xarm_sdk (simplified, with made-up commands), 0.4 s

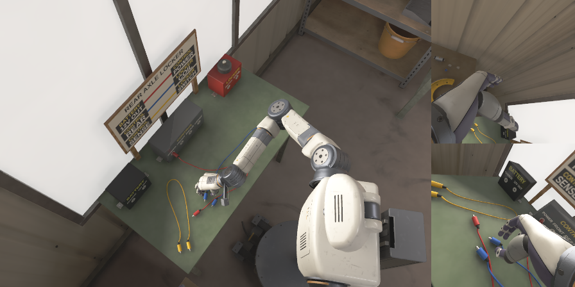R 491 -164 793, 3 10 -99, 100 -2 3, 26, tips 15 26 124, 24 67 126, 6 67 125, -10 40 66, -22 39 59. L 472 279 1370, 79 -54 -29, -42 -82 39, 96, tips 15 12 123, 21 -106 124, 4 -106 125, -13 -107 122, -28 -104 102. Base. Camera 338 229 2265, 10 -39 -92, -99 -16 -4
right.set_servo_cartesian([491.1, -164.0, 792.8, 178.2, -5.6, 88.8])
right.set_gripper_position(230)
right.move_thumb(14.9, 26.4, 124.2)
right.move_index(23.6, 67.4, 125.5)
right.move_middle(6.0, 67.4, 125.2)
right.move_ring(-9.9, 39.9, 65.9)
right.move_little(-21.7, 39.5, 59.1)
left.set_servo_cartesian([471.6, 279.3, 1370.3, 126.5, -61.3, 22.5])
left.set_gripper_position(850)
left.move_thumb(15.0, 12.0, 123.1)
left.move_index(21.1, -105.6, 124.2)
left.move_middle(4.0, -106.2, 125.3)
left.move_ring(-12.6, -106.9, 121.5)
left.move_little(-28.2, -104.4, 102.2)
base.move(0.0, 0.0, 0.0)

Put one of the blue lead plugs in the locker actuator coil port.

right.set_servo_cartesian([499.5, -168.0, 771.3, 178.7, -5.6, 88.7])
right.set_gripper_position(209)
right.move_thumb(15.0, 28.4, 124.2)
right.move_index(23.5, 64.9, 125.5)
right.move_middle(6.0, 64.9, 125.1)
right.move_ring(-9.9, 39.8, 65.9)
right.move_little(-21.3, 39.5, 58.3)
left.set_servo_cartesian([471.6, 279.5, 1370.4, 126.5, -61.4, 22.6])
base.move(0.2, -0.1, 0.0)
